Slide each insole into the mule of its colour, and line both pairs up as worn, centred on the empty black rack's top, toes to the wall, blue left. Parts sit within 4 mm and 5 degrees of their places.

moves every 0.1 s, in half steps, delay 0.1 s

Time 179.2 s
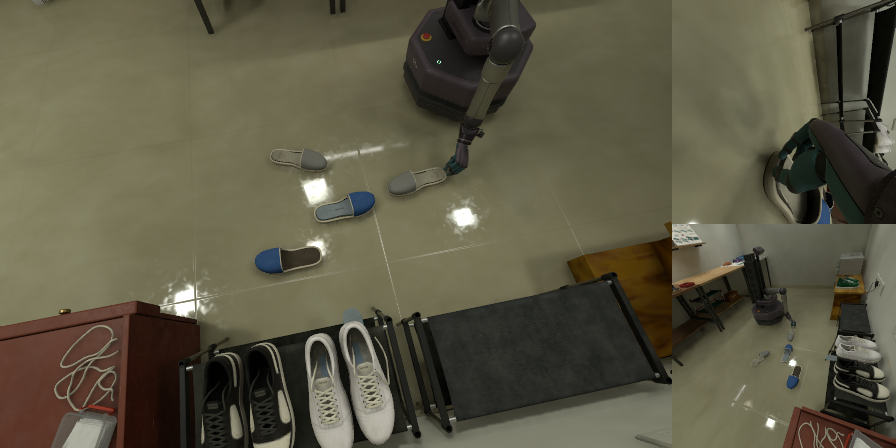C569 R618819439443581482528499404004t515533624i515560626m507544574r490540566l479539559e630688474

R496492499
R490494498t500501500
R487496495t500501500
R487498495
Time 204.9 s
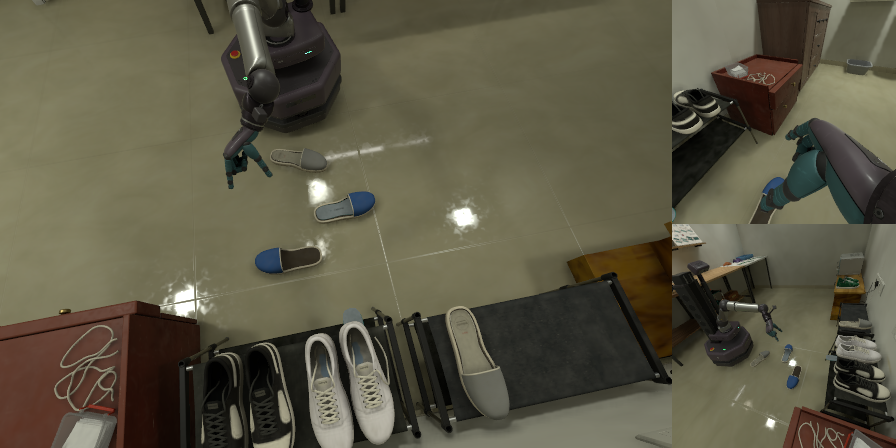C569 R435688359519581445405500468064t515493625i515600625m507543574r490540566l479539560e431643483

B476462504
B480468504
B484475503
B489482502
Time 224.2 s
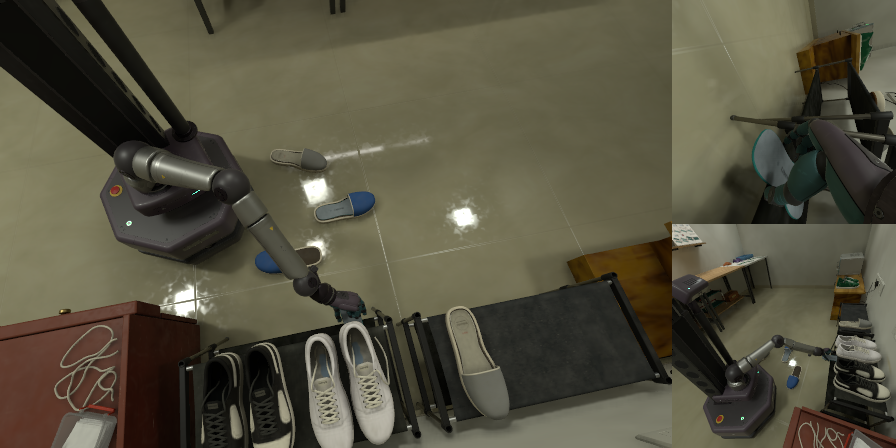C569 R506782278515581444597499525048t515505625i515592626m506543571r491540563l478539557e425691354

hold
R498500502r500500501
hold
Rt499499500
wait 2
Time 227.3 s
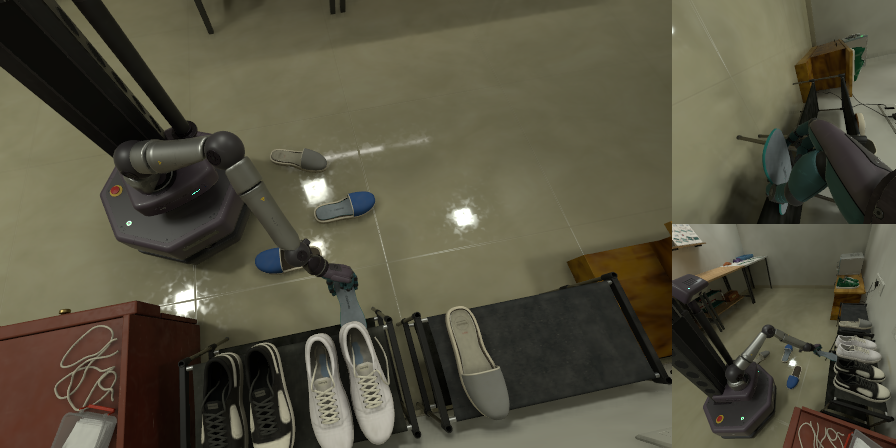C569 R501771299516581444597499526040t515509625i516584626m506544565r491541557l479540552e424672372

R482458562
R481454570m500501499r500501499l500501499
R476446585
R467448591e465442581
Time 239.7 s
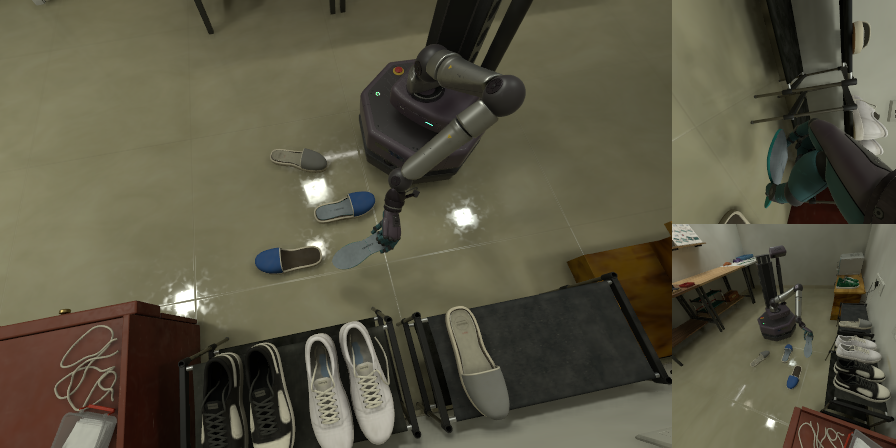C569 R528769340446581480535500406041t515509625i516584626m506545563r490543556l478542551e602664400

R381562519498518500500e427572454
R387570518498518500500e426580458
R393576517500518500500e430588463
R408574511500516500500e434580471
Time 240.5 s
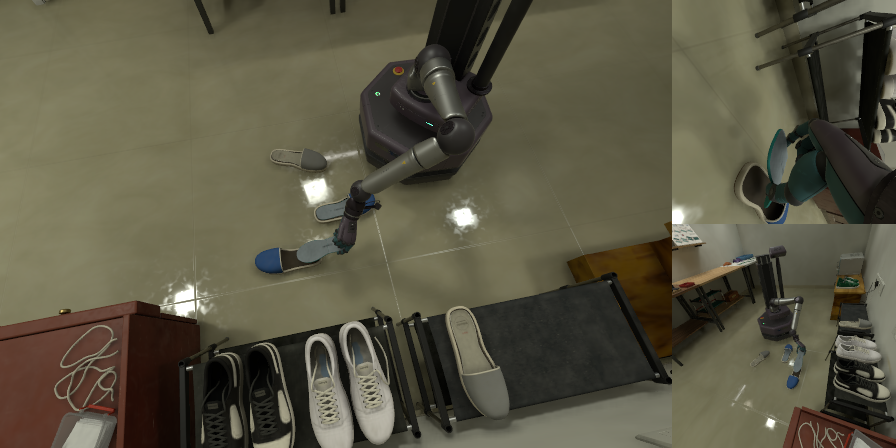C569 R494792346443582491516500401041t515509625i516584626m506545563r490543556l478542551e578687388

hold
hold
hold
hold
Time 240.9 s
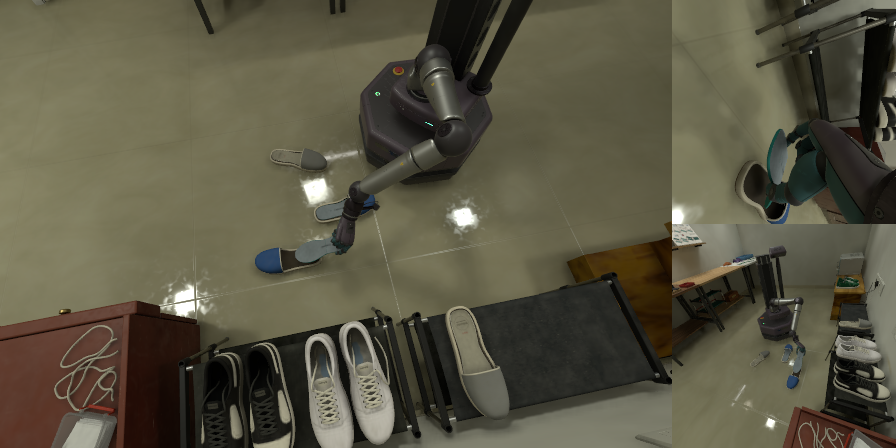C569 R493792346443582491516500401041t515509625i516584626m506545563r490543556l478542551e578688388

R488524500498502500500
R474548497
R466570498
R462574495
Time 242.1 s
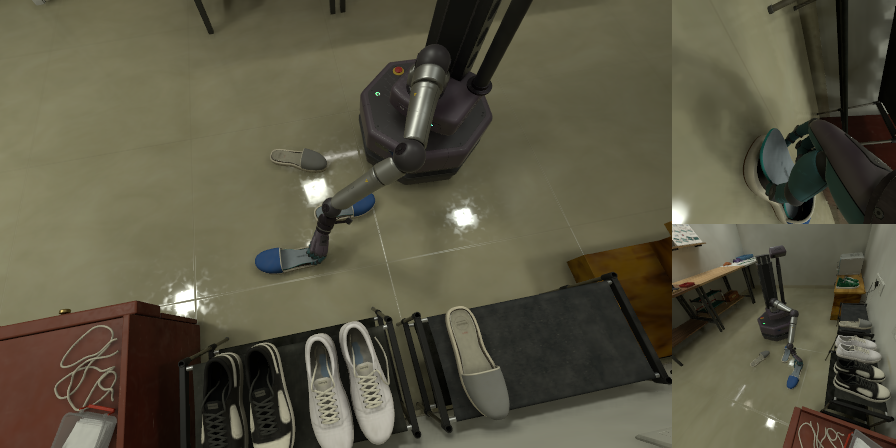C569 R466817341443582490515499401041t515509625i516584626m506545563r490543556l478542551e552713391

R460506495t500503500i500497500
Rt500499500i500501500
R494500499t500497500i500503500
Rt500495500i500505500
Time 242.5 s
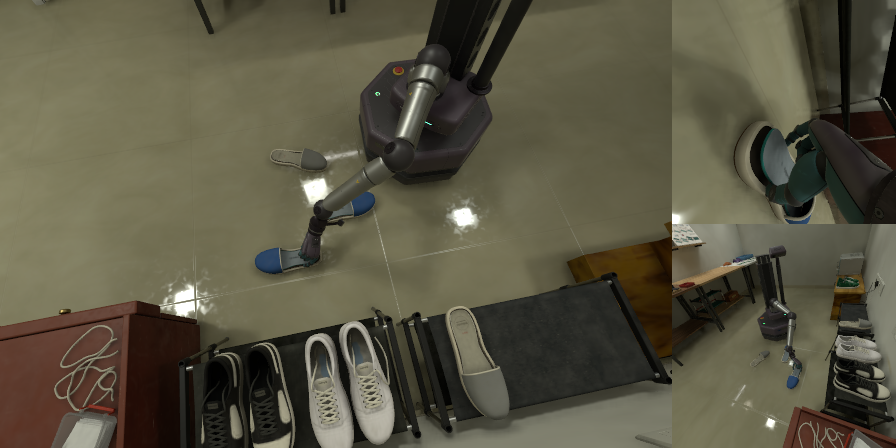C569 R459818340443582490515499401043t515508624i515586626m506545563r490543556l478542551e545717394

Rt500494500i500506500m500499505r500500503l500498504
Rt500496500i500504500m500498507r500499504l500499503
Rm500498507r500498507l501498506
R502494500m500500506l500500503
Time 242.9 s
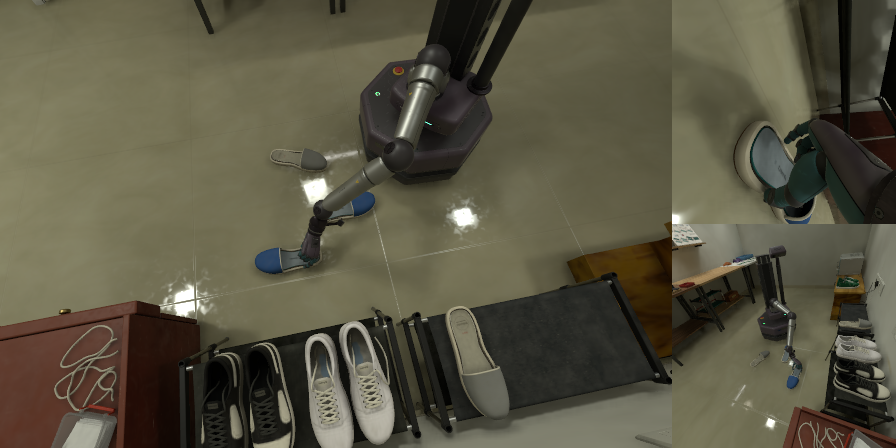C569 R459818340443582490515499401051t515502624i515592626m506544568r490542559l478541554e545717394

R502478500m500500505r500500503l500500503
R506456501r500500502l500500502
R518426503r500500502
R533404506
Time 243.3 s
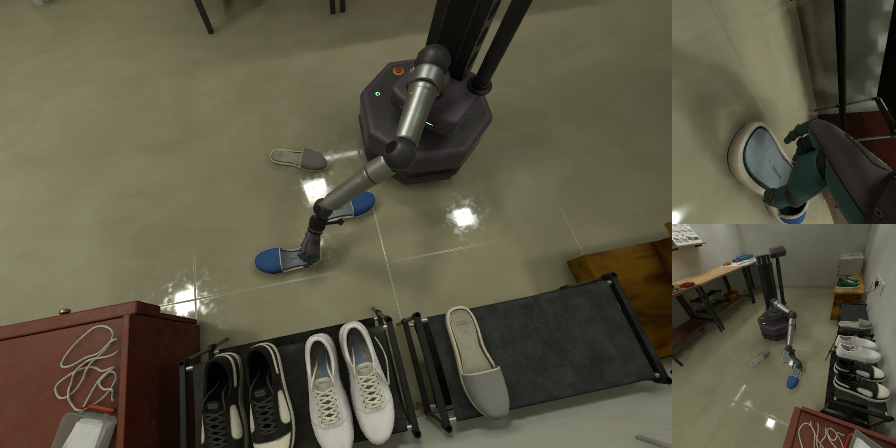C569 R460814341443581490515499401051t515502624i515592626m506543574r490541564l478540558e546715393

R550392507r500499501l501500501
R559398509e568408482
R545432508l500499501e555438490
R525466507l500499501
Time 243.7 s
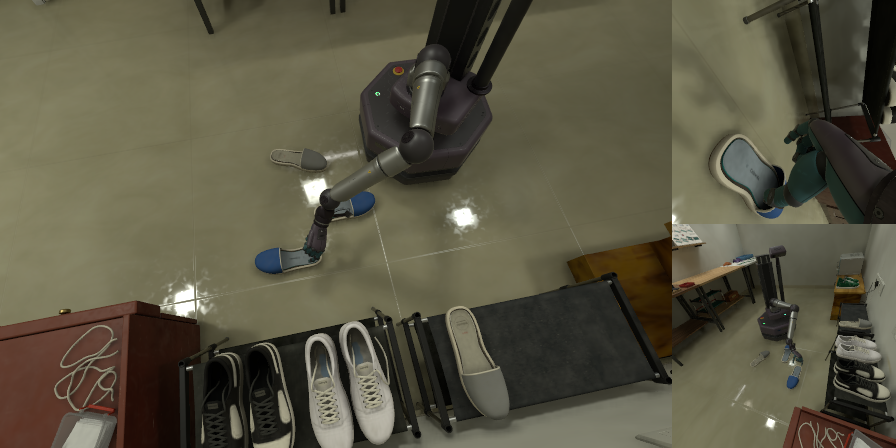C569 R468797342443581490515498401051t515502624i515592626m506543574r490540566l479540559e555699390

hold
R500496500
hold
hold
R500498500
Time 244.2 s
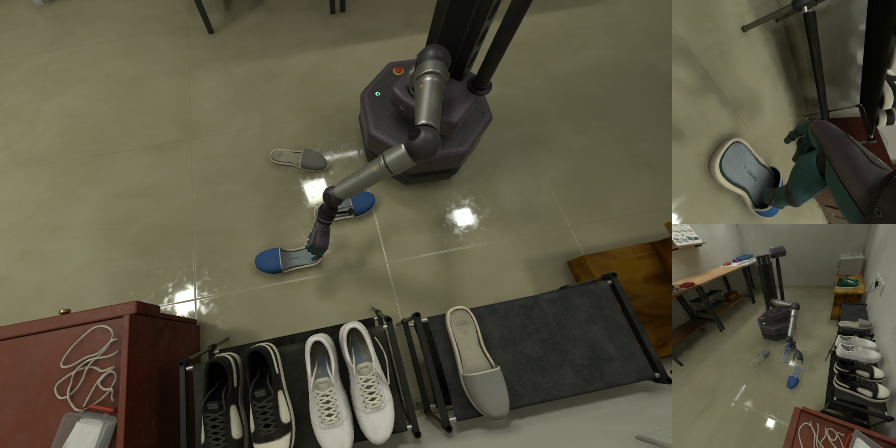C569 R470794342443582490515499401051t515502624i515592626m506543574r490540566l479539560e559695389

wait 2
R506476521503498486500t500488499i500512499
R512456545505496472500t500487499
R515440570507494461500i500509498e459416525
R521442583508494457500
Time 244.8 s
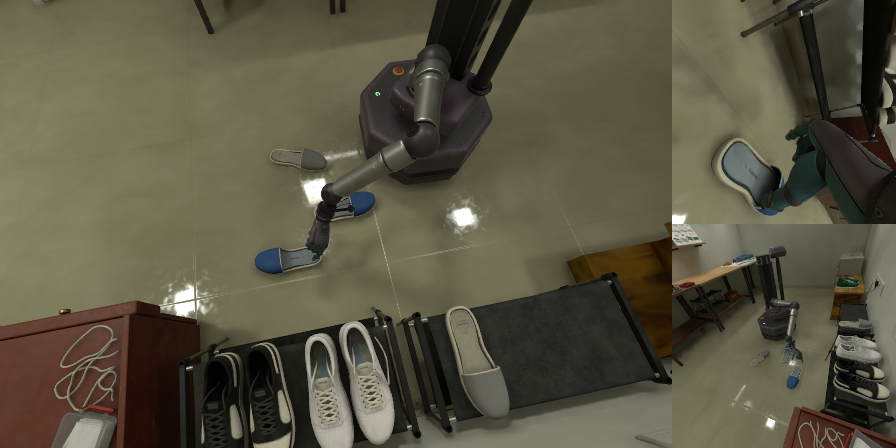C569 R471791345448585491516499401066t515492624i515602625m506543574r490540566l479539560e556690390

R524450592509494453500
R524460598509494453500i500503499
R526478600511494451500
R528494603511494451500
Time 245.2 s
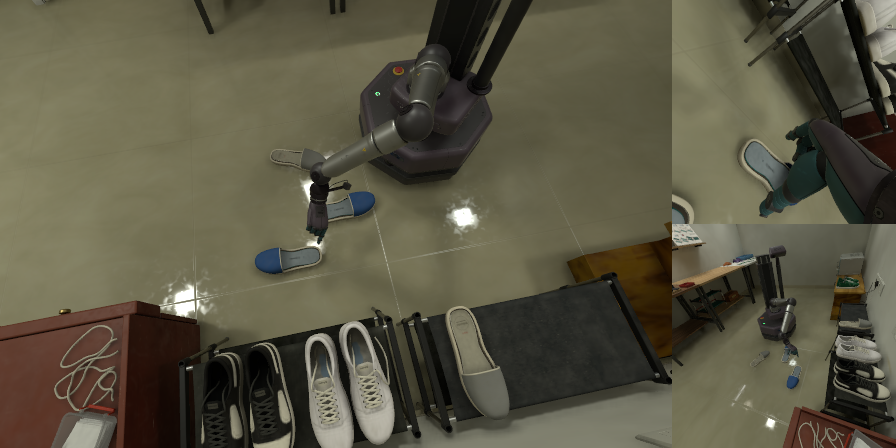C569 R475783360472596493519499402068t515489623i515601625m506543574r490540566l479539560e549678395

R528518601511494451500
R530538599511494453500
R531564595513494454500
R531580587512496456500e434576516
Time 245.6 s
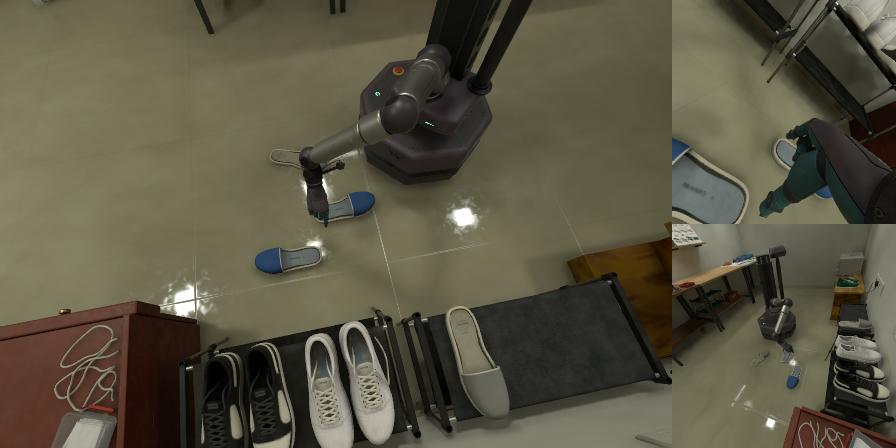C569 R481785377499600499523499403069t515489623i515602625m506543574r490540566l479539560e539677400

R528584570511496463500
R523576553507496471500
R515550531503498482500
R507526516
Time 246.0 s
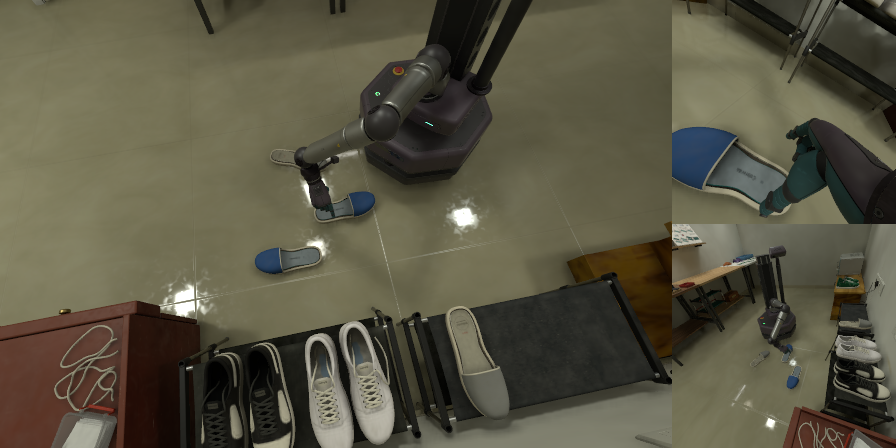C569 R487798390522597505525500403069t515489623i515602625m506543574r490540566l479539560e529689402

hold
hold
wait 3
R498498500
hold
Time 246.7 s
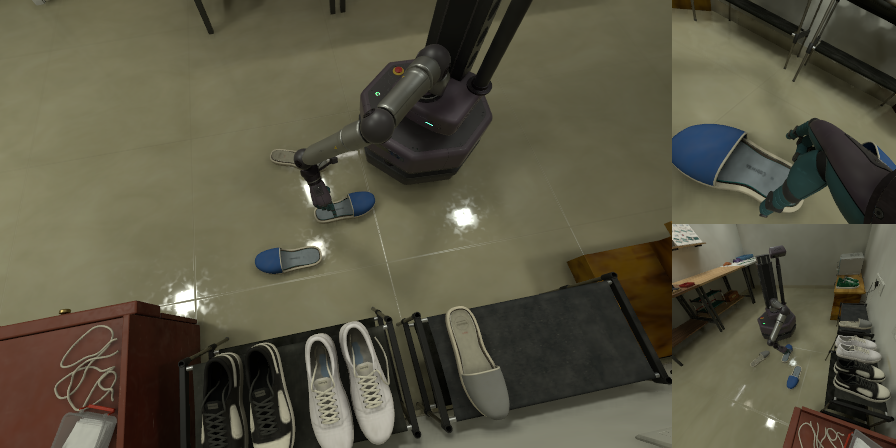C569 R488802392526596506525499403069t515489623i515602625m506543574r490540566l479539560e526693403

hold
hold
R500500500
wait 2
R510538502
R519574506502498500500
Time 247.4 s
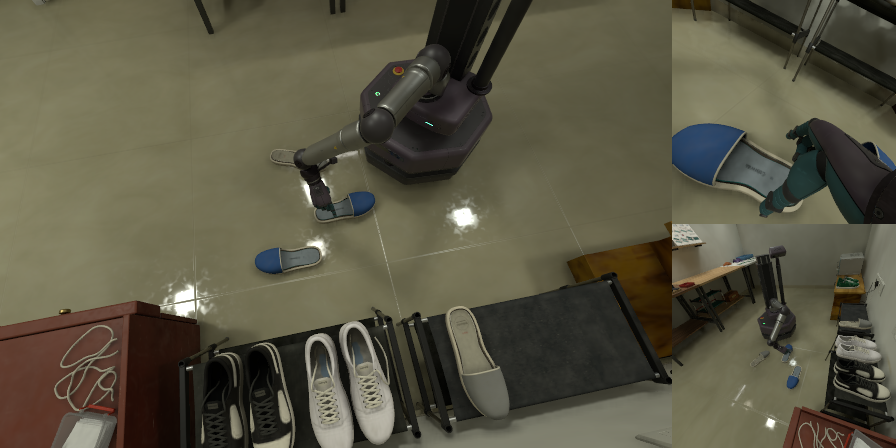C569 R488802392525597506525499403069t515489623i515602625m506543574r490540566l479539560e526693403

R523598506
R517590505
R512574502
R508554501
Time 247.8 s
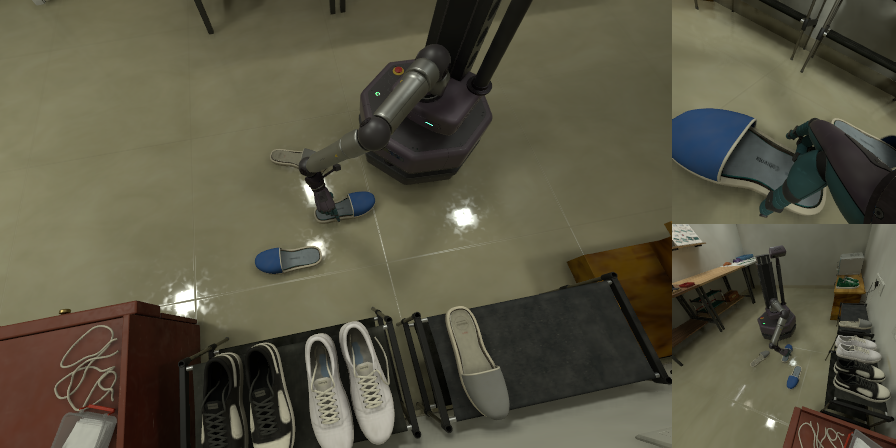C569 R491817393526596507526500403069t515489623i515602625m506543574r490540566l479539560e525702404

R504532501
hold
hold
Rt500509501i500494501
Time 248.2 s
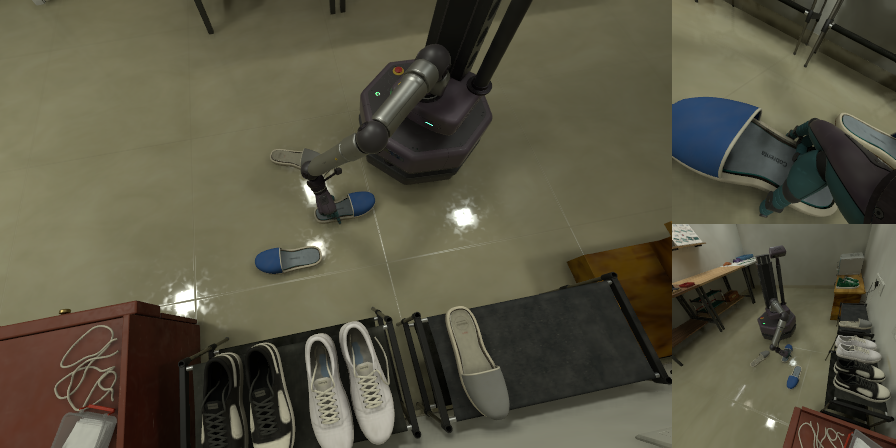C569 R492823393525596507526500403069t515489623i515603625m506543574r490540566l479539560e524708404

Rt500515501i500488501
Rt500514500i500499500
Rt500503501i500499500
Rt501507502i500491502m500500498r500501498l500501498
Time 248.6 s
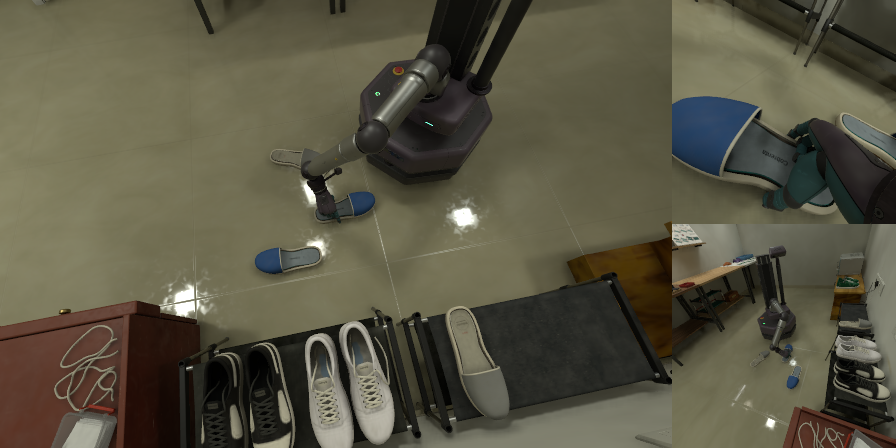C569 R492823393525596507526500403058t514499624i515601625m506543574r490540566l479539560e524708404

Rt501511503i500480504m500500497r500500497l501500497
R502498500t501515502m500500497r500500497l501501497
R513492505502500488500t501517501i501482502m500500497r500500497l501501497
R527486509506500477500t501518501i501483502m500500497r500500497
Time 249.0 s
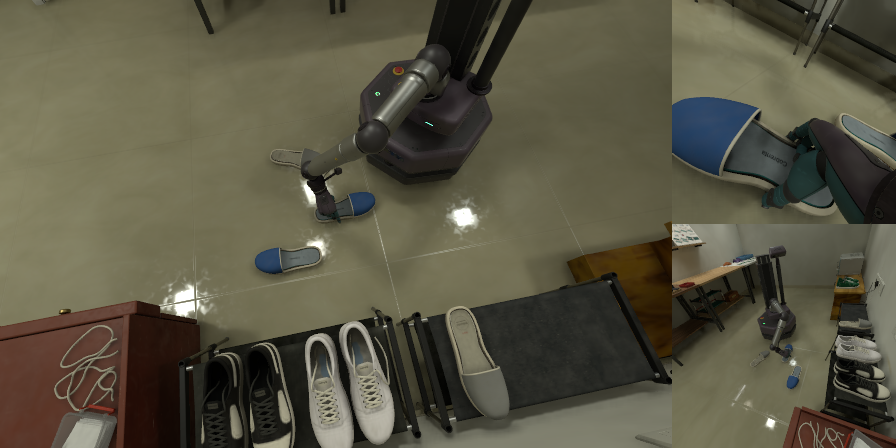C569 R492823393525596507526500403058t515497625i515596626m506543571r490540563l479540557e524707404

R537484511508500467500m500500497r500500497l500500498
R539486509511500465500i500486501m500500497r500500497l500500498
R541490512511500463500
R539484509508500467500m500500497r500501497l500501498
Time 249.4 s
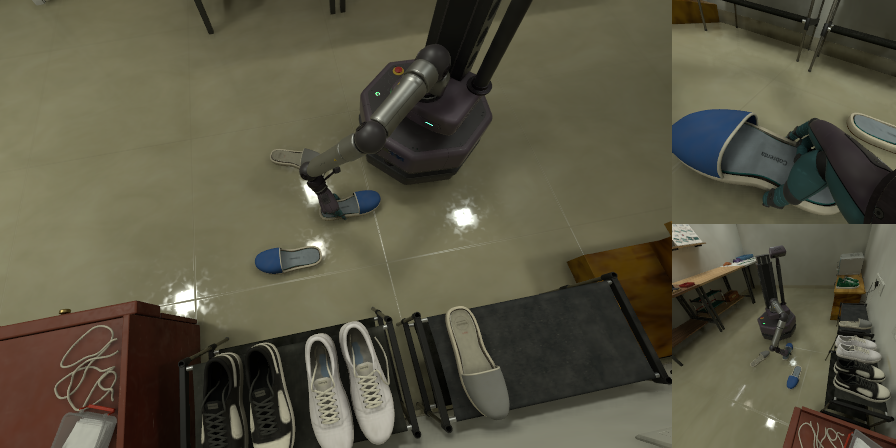C569 R499821395542590512526500403055t514499625i515594627m506543567r490540559l479540554e523709405

R531458508507500475500
R521426506
R512396502m500501498r499501499l500501498
R506386501
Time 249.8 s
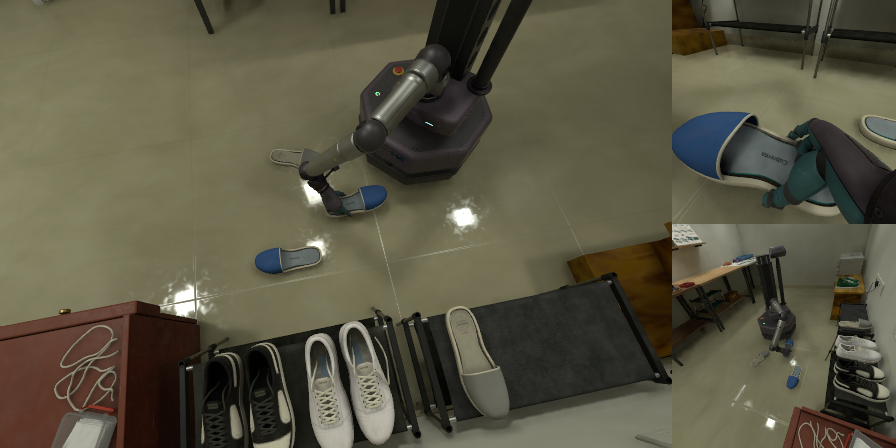C569 R504813396554583515526500403057t514498625i514596626m506543565r490541557l479541552e522707406

R502414500
R500454500m500501499r500502499
hold
R500496500
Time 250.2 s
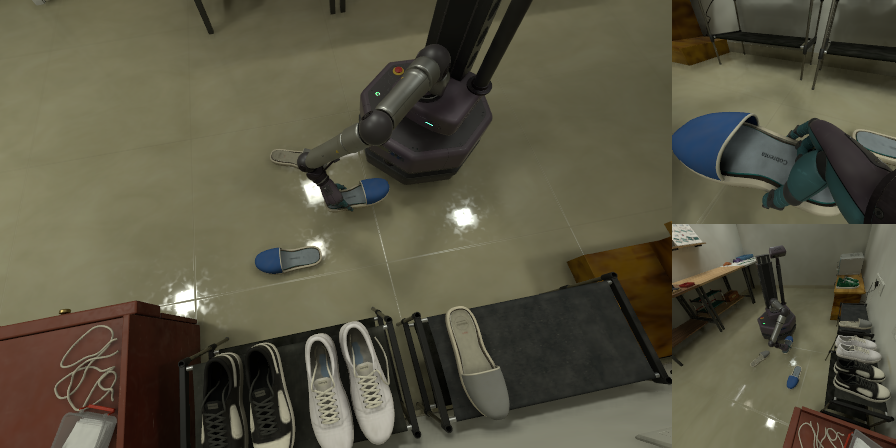C569 R505800396554583515526500403059t514497625i514597626m506545563r490543556l478542551e526695404

hold
hold
B498507504
B494519512
B490533521
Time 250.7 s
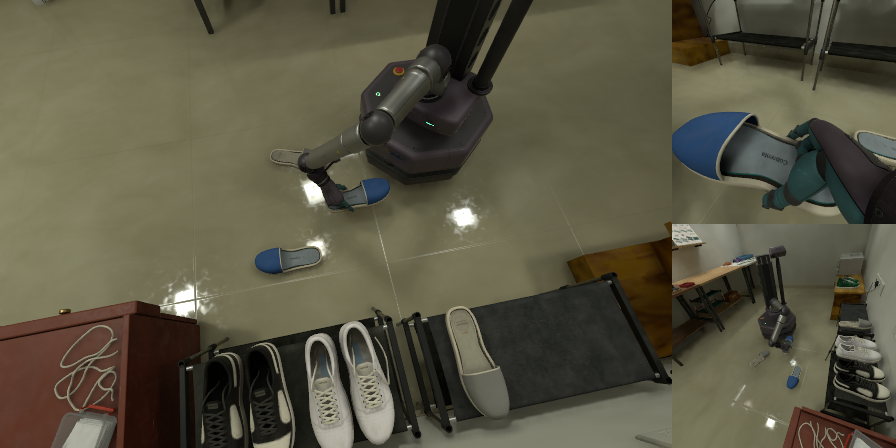C569 R507800395554583515527500404059t514497625i514597626m506545563r490543556l478542550e526695403

B487545528
B484553533
B482559536
B481560537
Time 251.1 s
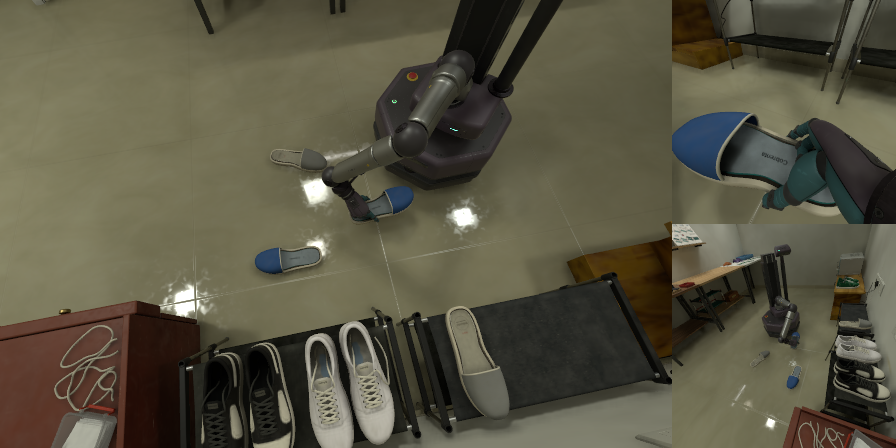C569 R534800382552583520535500406059t514497625i514597626m506545563r490543556l478542550e550695393

B482559536
B483553533
B486545528
B490534522
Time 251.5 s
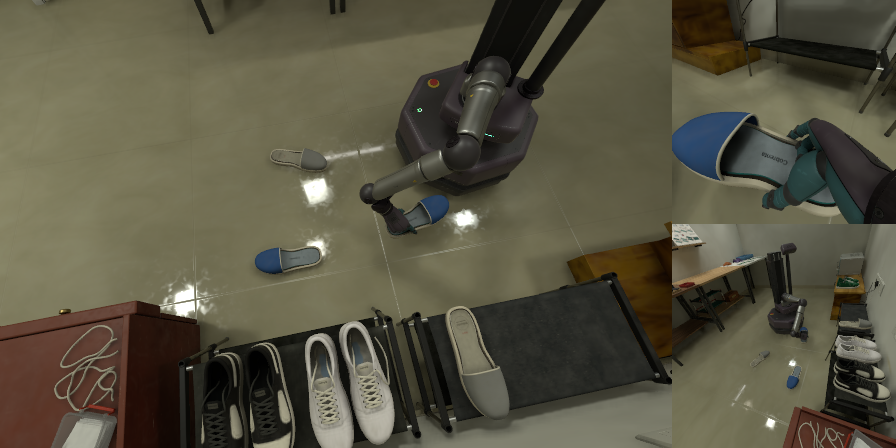C569 R569800369550583525545501410059t514497625i514597626m506545563r490543556l478542550e585695381

B494521514
hold
hold
hold
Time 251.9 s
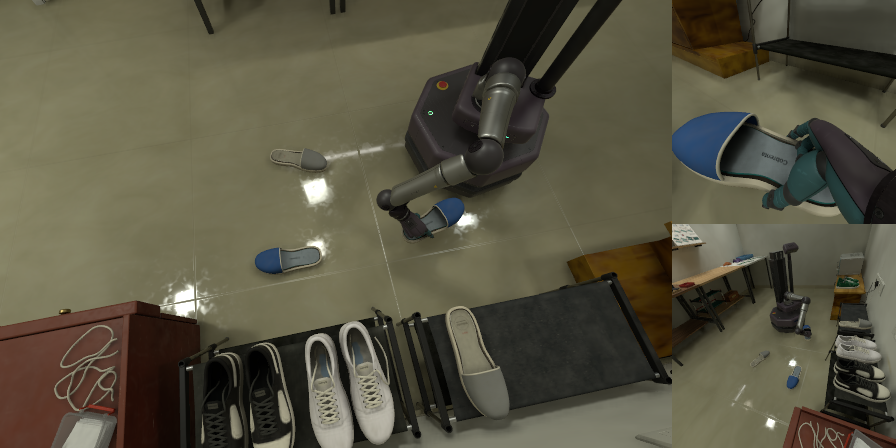C569 R581800365549583527548501412059t514497625i514597626m506545563r490543556l478542550e600695377

hold
hold
R522474504500514500500
R543450508500526500500
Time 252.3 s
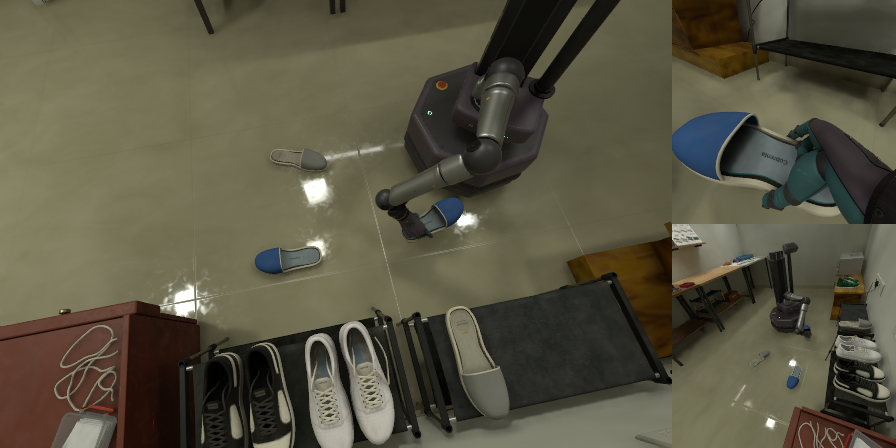C569 R580800366549583527547500412059t514497625i514597626m506545563r490543556l478542550e599695377

R553436508500538500500
R550436505500542498500
R543442500500546498500
R537446497500546500500
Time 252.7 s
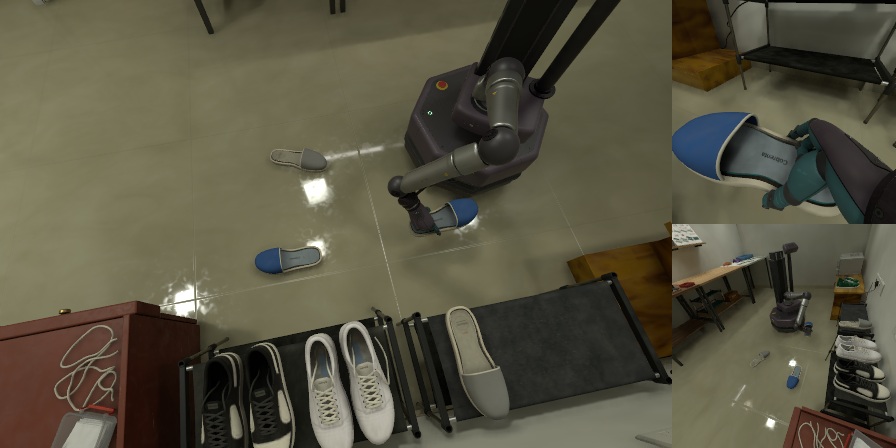C569 R589790366554583515527500404059t514497625i514597626m506545563r490543556l478542550e605683377

R536448494500546500500
R534448492500544500500t500518502i502483503
R534444490500546498500
R535442488500546498500e557428523
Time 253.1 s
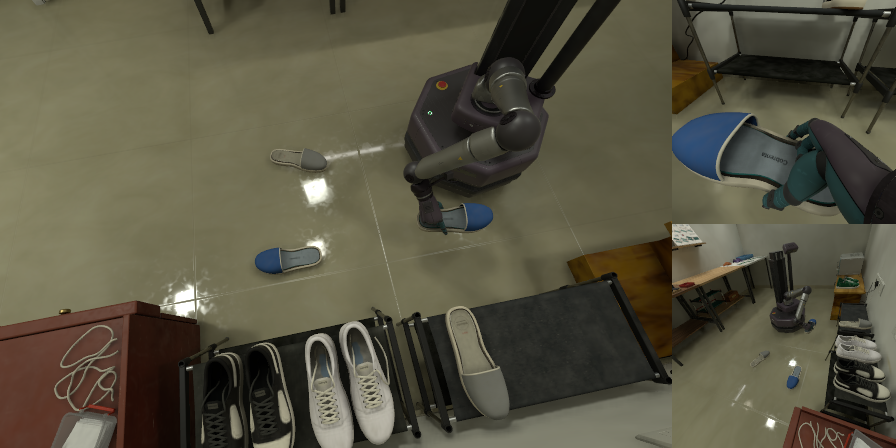C569 R595781364555583500500500400060t513497625i515598626m506545563r490543556l478542550e612670380

R535440484500546500500
R536438480502544500500t504519502
R537434476502546500500
R538432472500546500500
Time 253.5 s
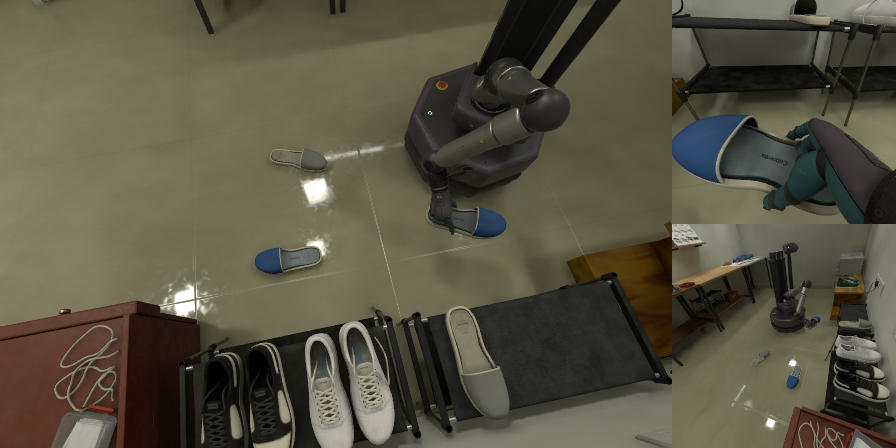C569 R601771361553583485472501404060t513496625i515597626m506545563r490543556l478542550e622657384

R540428469500546500500
R541426465500546500500
R543422457500546500500
R544418451500546500500e581422602
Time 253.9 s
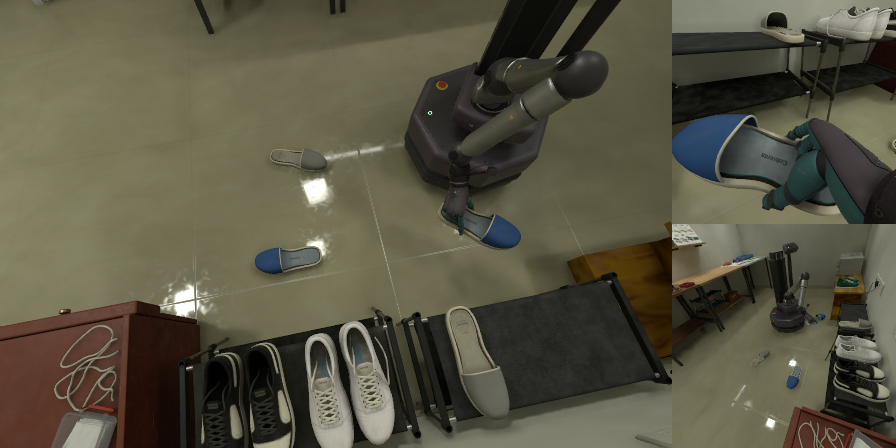C569 R608759354547584472447501415060t514496625i515597626m506545563r490543555l478542550e635642396

R547414442500546500500
R549410436500544500500
R550408428500542500500
R549408422500540500500
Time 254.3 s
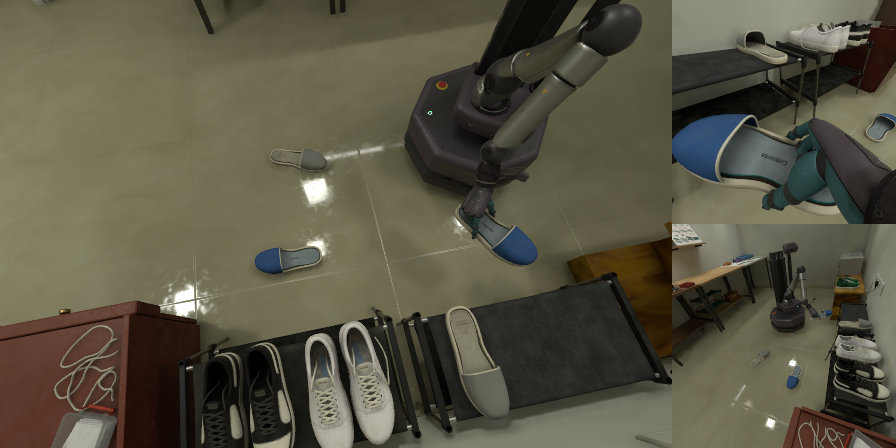C569 R615744344537584460426501433060t514496625i515597626m506545563r490543555l478542550e648629414

R550412416500538498500
R549414411500534498500
R546418405500532500500t504519502i500483502
R545422401500528500500
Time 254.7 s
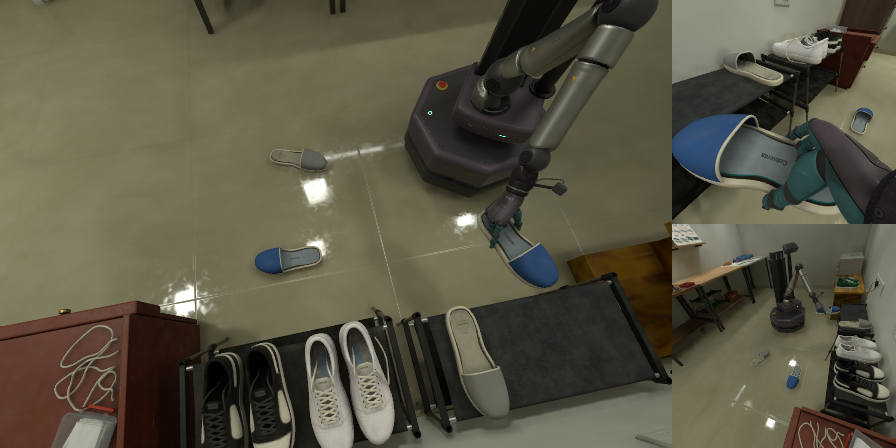C569 R623729329528584454413502451060t514496625i515597626m506545563r490543555l478542550e658626425

R544428396500524500500
R540432394500522500500
R539438391500520500500
R537444387500518500500
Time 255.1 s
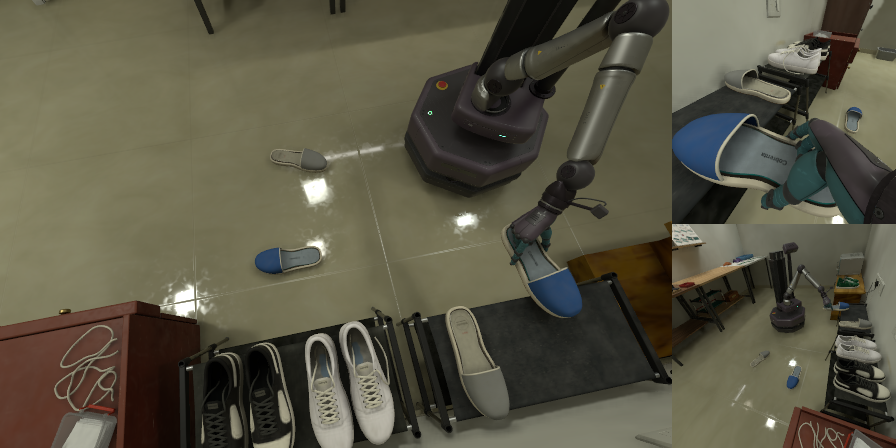C569 R630717310520585451407502464060t516496625i514597626m506545563r490543555l478542550e666631423

R538450383498516500500e512552427
R534456380498514500500
R533462378498512500500
R531468378498510500500t501519501
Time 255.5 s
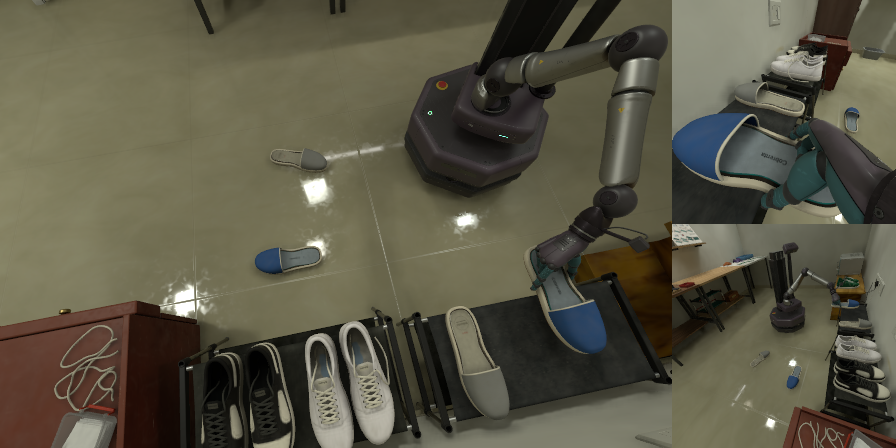C569 R636710290515585450404502474060t516496625i514597626m506545563r490543555l478542550e669639411

R529478387498508500500
R523484407498506500500
R515488442498504500500
R507490473
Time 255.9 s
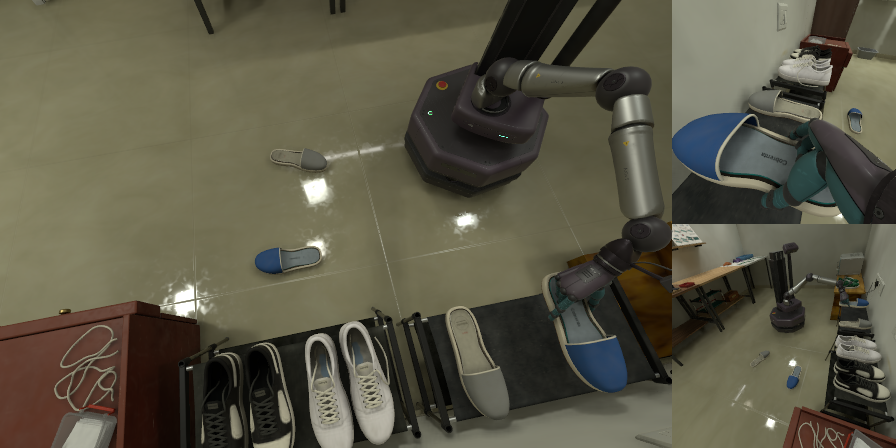C569 R641707271512585449402501479060t515496624i514597626m506545563r490543555l478542550e667653395

R503492492
hold
hold
hold
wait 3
